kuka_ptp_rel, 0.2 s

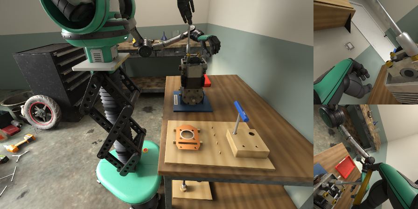R joints 125 20 -107 110 97 -35 -10, 397 130 1209, 46 3 -89, -9 100 -1, 96, tips 20 -12 120, 22 117 119, 4 117 125, -15 130 111, -34 115 94. L joints 18 23 0 93 84 -67 -60, 534 166 1041, 32 -49 -81, -42 69 -59, 16, tips 15 -31 124, 21 -62 125, 4 -62 125, -12 -63 122, -28 -65 109. Torso joints 377. Base. Camera 313 -736 1242, -11 85 -51, 99 9 -6

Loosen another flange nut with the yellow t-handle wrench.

R: PTP_REL {A1 -0.16, A2 -0.06, A3 -0.20, A4 0.04, A5 -0.37, A6 0.22, A7 0.20}
L: GRIP(16.2)
